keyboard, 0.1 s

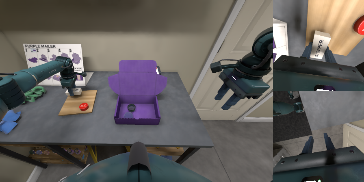R 318 287 251, 1 100 0, 2 0 100, 36. L -420 467 494, -17 98 -3, 11 -1 -99, 39. Base. Head 1 43. Camera 519, 0 68 73, 100 0 0

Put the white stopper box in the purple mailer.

L> d16 r11 s9 x8
